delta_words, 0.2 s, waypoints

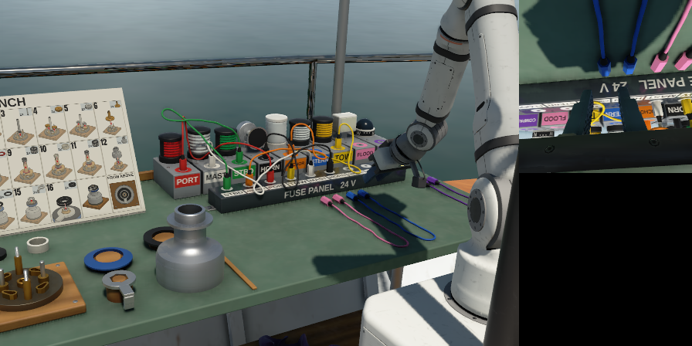R 299 513 1432, -35 71 61, -87 0 -49, 28. Camera 1429, 1 34 94, 100 -3 0

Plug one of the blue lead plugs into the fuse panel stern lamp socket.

R left 6 down 17 away 11 tipaway 0 close 3
